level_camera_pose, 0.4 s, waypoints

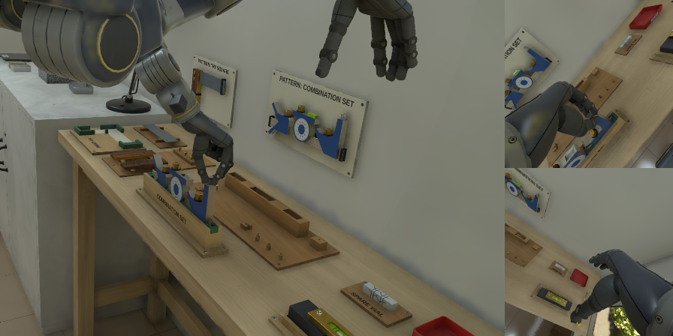R 151 92 679, 0 100 0, 83 0 56, 96, tips 15 -12 123, 21 106 124, 4 106 125, -13 107 122, -28 104 102. L -38 384 961, 2 100 -2, -97 1 -25, 3, tips 15 -35 124, 24 -51 125, 6 -54 125, -10 -43 56, -22 -42 51. Base. Camera 534, 4 34 94, 99 -12 0
R538523420500600500583500556096t500500500i500500500m500500500r500500500l500500500 L490596490502600498403501475003t500500500i500500500m500500500r500500500l500500500 B500500500

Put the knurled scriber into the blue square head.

L490596490502600498403501475014t500506500i501491500m500493500r500501501l500500501
